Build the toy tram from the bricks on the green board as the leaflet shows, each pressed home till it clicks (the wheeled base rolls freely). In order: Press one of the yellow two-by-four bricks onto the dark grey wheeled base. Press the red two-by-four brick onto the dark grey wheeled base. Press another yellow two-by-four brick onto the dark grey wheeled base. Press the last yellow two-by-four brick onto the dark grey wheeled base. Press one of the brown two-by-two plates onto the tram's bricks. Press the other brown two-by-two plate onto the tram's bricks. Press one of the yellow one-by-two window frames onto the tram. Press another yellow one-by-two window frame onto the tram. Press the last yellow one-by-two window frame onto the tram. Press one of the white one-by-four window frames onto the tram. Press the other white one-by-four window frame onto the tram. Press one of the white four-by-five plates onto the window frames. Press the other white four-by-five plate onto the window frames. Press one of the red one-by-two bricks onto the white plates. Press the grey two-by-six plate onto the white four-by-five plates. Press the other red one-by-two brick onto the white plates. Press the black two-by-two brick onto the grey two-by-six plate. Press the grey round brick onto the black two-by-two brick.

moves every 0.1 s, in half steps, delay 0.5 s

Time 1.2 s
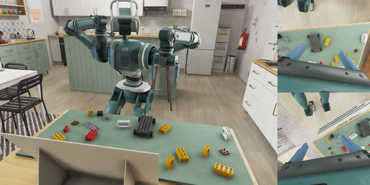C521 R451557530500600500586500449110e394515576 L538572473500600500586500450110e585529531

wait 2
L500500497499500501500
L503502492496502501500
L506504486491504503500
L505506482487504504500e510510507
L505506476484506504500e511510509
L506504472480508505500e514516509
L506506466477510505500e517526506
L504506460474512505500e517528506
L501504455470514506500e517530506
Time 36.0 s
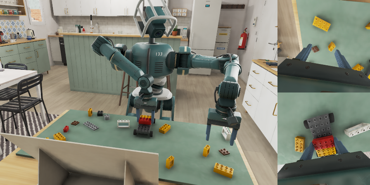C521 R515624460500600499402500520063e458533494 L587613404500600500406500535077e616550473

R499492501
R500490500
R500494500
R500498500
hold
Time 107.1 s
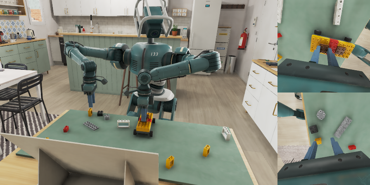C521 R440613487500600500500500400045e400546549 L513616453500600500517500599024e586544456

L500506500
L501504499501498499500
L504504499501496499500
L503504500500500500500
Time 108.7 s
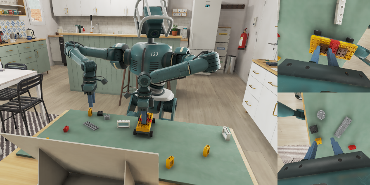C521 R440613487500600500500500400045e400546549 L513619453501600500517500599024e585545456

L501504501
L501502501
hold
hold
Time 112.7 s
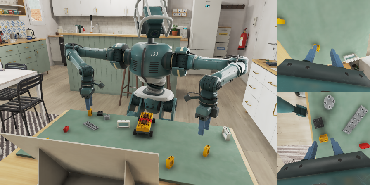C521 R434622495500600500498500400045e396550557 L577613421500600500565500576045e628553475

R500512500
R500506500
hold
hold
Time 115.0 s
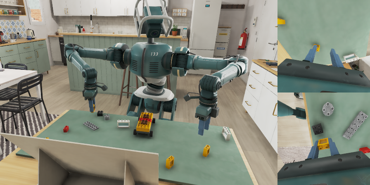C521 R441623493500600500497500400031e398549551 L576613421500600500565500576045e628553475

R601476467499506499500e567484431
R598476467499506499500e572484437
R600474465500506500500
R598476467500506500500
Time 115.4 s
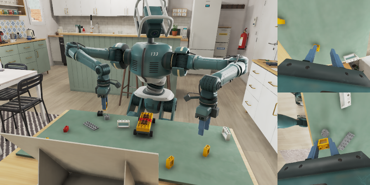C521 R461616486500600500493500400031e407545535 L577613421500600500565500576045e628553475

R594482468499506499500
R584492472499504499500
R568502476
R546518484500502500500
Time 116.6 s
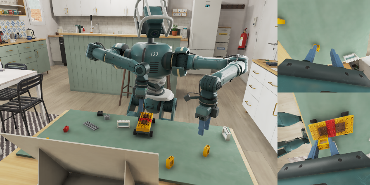C521 R510612470499600500483500401031e446543506 L576613421500600500565500576045e628552475

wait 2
R499504499
R499508499500502500500
R499510499
R499510499499502501500
R499512499
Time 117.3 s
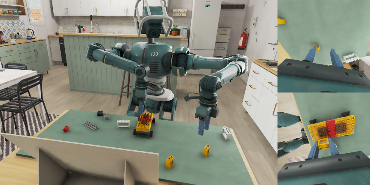C521 R510613470500600500483500401031e446544506 L576613421500600500565500576045e628552475

R500512500500502500500
R500510500
R501508499
R504504499
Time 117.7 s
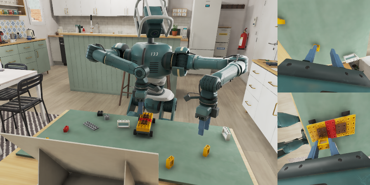C521 R509615470499600500482500402031e446544505 L576613421500600500565500576045e628552475

R507502499
R506502500500498500500
R501504501
R501504501
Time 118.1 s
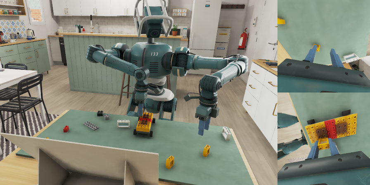C521 R509617469499600500481500402031e446545505 L576613421500600500565500576045e628552475

R500506500
R500510500
R499514501
R499516501
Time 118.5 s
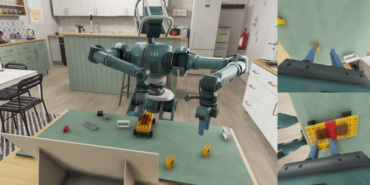C521 R510618469499600500482500402031e447546505 L576613421500600500565500576045e628552475

R499518501
hold
R499518499501502501500
R499512499
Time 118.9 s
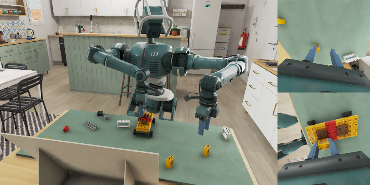C521 R510619469499600500482500402031e447546505 L576613421500600500565500576045e628552475

R499508501
R499504501
R499502501
hold
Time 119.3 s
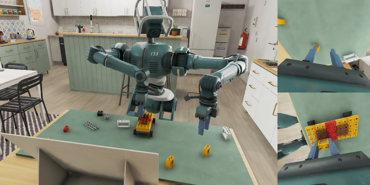C521 R510619469500600500482500402031e447547505 L576613422500600500565500576045e628552475

hold
hold
hold
R500502500500500500512
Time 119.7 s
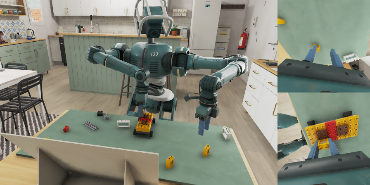C521 R510619469499600500481500402031e447547505 L577613421500600500565500576045e628552475

hold
hold
hold
R500494500 L502502496
R500486500 L502502487
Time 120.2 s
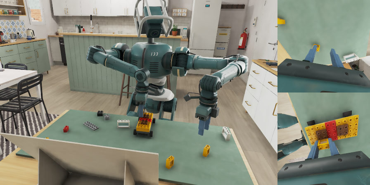C521 R510619469499600500481500402031e447546505 L577613421500600500565500576045e628552475

R500470500 L503506472
R500454500e501470507 L505510456
R496448501 L507516455
R487454504 L506522466
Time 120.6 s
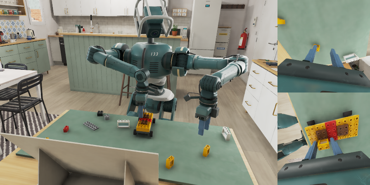C521 R510619469499600500481500402043e447547505 L577613421500600500565500576045e628552475

R471464513501506501500 L503524480
R453476523501512501500 L502524493
R433488534500522500503 L500518500
R418500542500534500500
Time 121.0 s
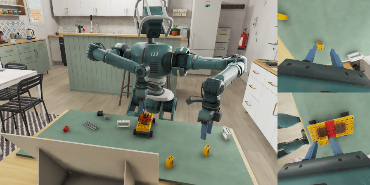C521 R510611469499600500481500402043e447543505 L578614414500600500565500576045e625552473

R408506546500546500500
R404508547500554500500
R403510549500558500500e422490572
R403512552500560500500e428492578
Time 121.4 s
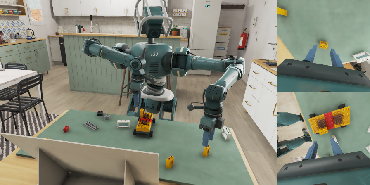C521 R502604473499600500475500403043e441538509 L578619411500600500565500576045e622553470

R404512550501560499500e432498582
R403510549501558499500e434506588
R403510549501558501500
R401510550501560501500
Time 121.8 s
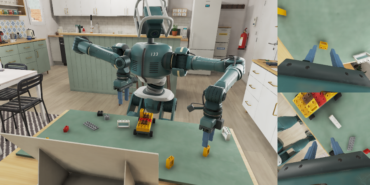C521 R483606483499600500443499418046e424536521 L578620411500600500565500576045e622553470

R403512549500558500500
R401512550500558500500
R404510547501554501500
R410510545501544501500e481526593
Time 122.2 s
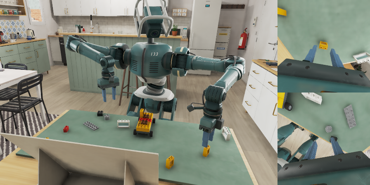C521 R462608494500600500413500450046e408536538 L578620411500600500565500576045e622553470

R420510538501532501500
R433506531501520501500
R449504524501510501500
R466504516
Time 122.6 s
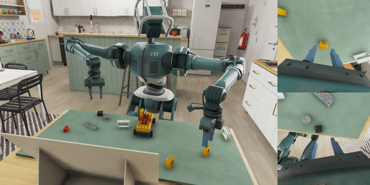C521 R441611504501600499400500492046e397541561 L578620411500600500565500576045e622553470

R481502509
hold
hold
hold
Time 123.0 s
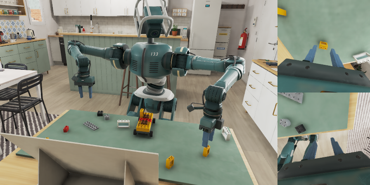C521 R425612512501600500401501513046e394547578 L578620411500600500565500576045e622553470

L500504497
L500510497
L501516499
L503522497
L503530497
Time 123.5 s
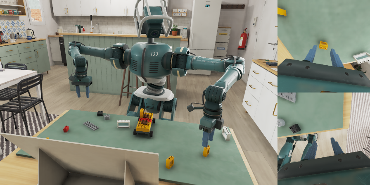C521 R421613514500600500401500514046e394550583 L578620411500600500565500576045e622553470

L501534499
L500534500
L500530500
L500522500
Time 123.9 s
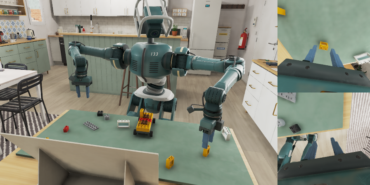C521 R421613514500600500401500514046e394549583 L578622411500600500565500576045e622554470

L500512500
L500506500
hold
hold
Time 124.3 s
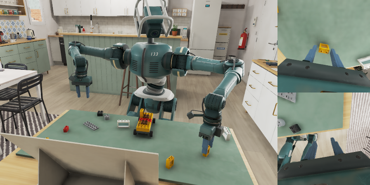C521 R421613514500600500401500514046e394549583 L579628410500600500565500576045e621556469

L500500500500500500474
hold
hold
hold
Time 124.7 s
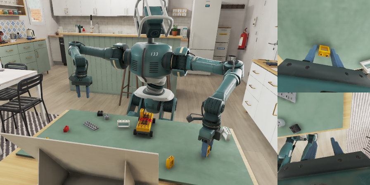C521 R421613514500600500401500514046e394549583 L579632410500600500565500576045e621557469

hold
hold
L500490500
L499480501
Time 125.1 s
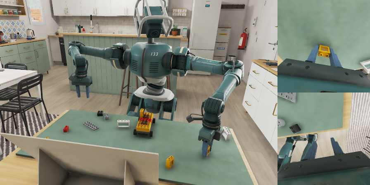C521 R421613514500600500401500514046e394549583 L579632410500600500565500576032e621557469

L488468511
L478460524500498500500
L459456542500492500500
L445460558501486499500e501476504
L433468569501482499500
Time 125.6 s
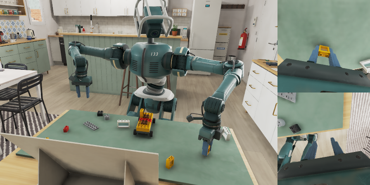C521 R421613514500600500401500514046e394549583 L579630410500600500565500576031e621557469

L428472575500480500500
L428474575500478500500
L429476576501478501500
L426476576501478501500
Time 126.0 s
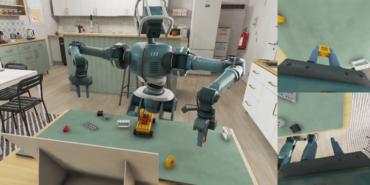C521 R421613514500600500401500514046e394549583 L572622417500600499561500579031e623554470

L426476576500476500500e466476482
L426476576500476500500e458472479
L426476576500476500500e451474478
L428478575500478500500e445474478
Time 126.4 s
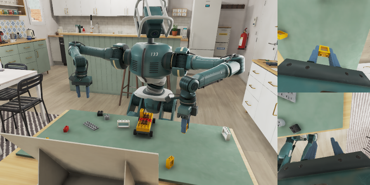C521 R421613514500600500401500514046e394550583 L557616433501600500549500587031e621550470

L429482573501480501500e438476479
L439492564500486503500e442478483
L451504553500492500500
L467518535500496500500
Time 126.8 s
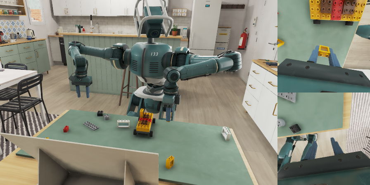C521 R421613514500600500401500514046e394549583 L541611449501600500533500594031e614546466

L481528521501498501500
L493530510
R500500500 L497524503
hold
